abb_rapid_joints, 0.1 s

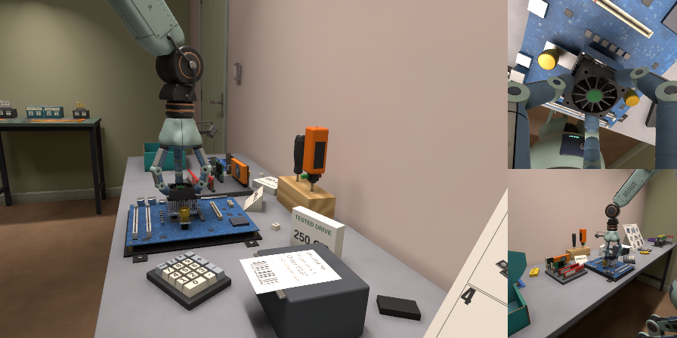R joints -21 13 118 -7 41 117, 362 136 94, -1 -3 -100, -1 -100 3, 50, tips 0 -29 145, 31 16 146, -31 17 146. Torso joints 214. Base. Camera 293 -525 303, 33 91 -25, 94 -33 4
MoveAbsJ [-20.6,13.0,118.3,-7.2,40.6,116.6], vmax, fine, tool0;
g_MoveTo 50.4;
Set_thumb [0.0,-29.0,144.7];
Set_index [31.5,16.3,145.8];
Set_middle [-30.9,16.9,145.8];
Set_torso [214.3];
Set_base [0.0,0.0,0.0];

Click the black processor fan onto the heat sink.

MoveAbsJ [-20.6,12.9,118.3,-7.1,40.8,116.6], vmax, fine, tool0;
g_MoveTo 47.3;
Set_thumb [0.0,-29.5,144.7];
Set_index [32.0,16.8,145.9];
Set_middle [-31.4,17.5,145.9];
